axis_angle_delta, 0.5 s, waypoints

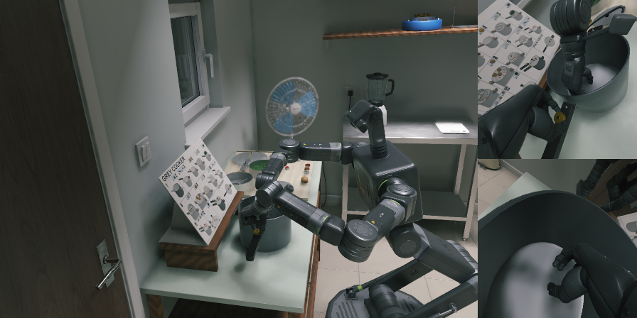R 547 85 21, -7 -12 -99, 50 86 -14, 33, tips 15 23 124, 23 71 125, 7 70 125, -10 41 66, -21 39 60. L 573 206 134, 0 1 -100, -57 82 1, 10, tips 18 -28 124, 16 -61 125, 6 -44 63, -10 -41 57, -21 -41 52. Base. Camera 604 1409 911, 1 -93 -38, -100 2 -7

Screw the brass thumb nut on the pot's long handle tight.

right position: -0.3 -0.6 -2.1; rotation: -0.88 0.48 0.04 3.0; gripper: 3.6; thumb: 0.0 0.0 0.0; index: 0.2 0.6 0.3; middle: 0.0 0.0 0.0; ring: 0.0 0.0 0.0; little: 0.0 0.0 0.0
left position: 0.4 0.0 0.1; rotation: -0.03 -0.01 -1.00 20.5; gripper: 1.2; thumb: 0.0 0.2 0.0; index: 0.0 -0.1 0.0; middle: 0.0 0.1 0.0; ring: 0.1 0.0 0.0; little: 0.0 0.1 0.0
base: 0.0 0.0 0.0
